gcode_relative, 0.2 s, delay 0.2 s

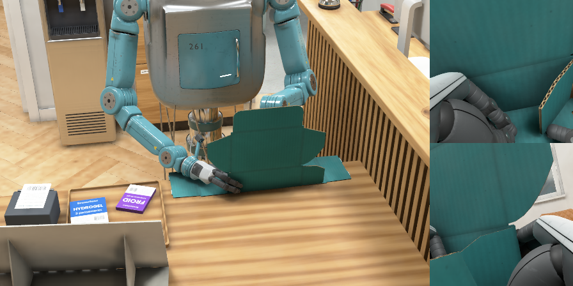R 506 12 822, 27 87 -41, 91 -9 39, 45, tips 20 16 124, 21 78 125, 4 74 125. L 482 76 816, -4 -45 -89, -95 -26 18, 0, tips 14 -45 123, 21 -50 125, 4 -44 120. Base. Camera 2038 -296 1913, -84 14 -52, 17 99 -1

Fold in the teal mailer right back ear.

T1 G91 G1 X0.0 Y0.0 Z0.0 A0.0 B0.0 C0.0 S11.7
T1 M100 (thumb) 0.6 5.0 -1.7
T1 M100 (index) 0.0 -5.4 -1.2
T1 M100 (middle) 0.0 -2.4 -0.4
